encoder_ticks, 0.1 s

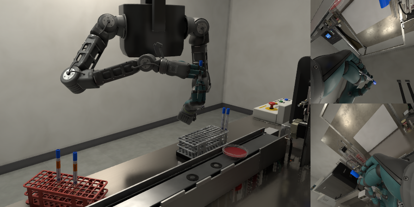R joints 28 37 -50 125 45 -29 88, 433 75 1215, -16 97 -20, 99 15 -4, 7, tips 16 35 125, 23 56 126, 7 57 125, -10 43 56. L joints -4 10 -39 90 29 65 143, 432 79 1159, 7 -2 100, -99 9 8, 2, tips 15 -34 124, 24 -51 125, 6 -52 125, -10 -41 58. Torso joints 509. Base. Camera 1466 -450 1398, -91 29 -28, 30 95 1
2367,2470,1481,3469,2556,1719,3048,7,16,35,125,23,56,126,7,57,125,-10,43,56,2006,2167,1608,3075,2378,2782,3678,2,15,-34,124,24,-51,125,6,-52,125,-10,-41,58,509,0,0,2048

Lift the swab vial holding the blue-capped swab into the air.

2367,2470,1481,3469,2557,1719,3048,8,16,33,125,23,58,126,7,59,125,-10,43,56,2005,2167,1608,3075,2378,2781,3678,0,16,-48,120,21,-45,123,5,-46,122,-10,-42,56,509,0,0,2048
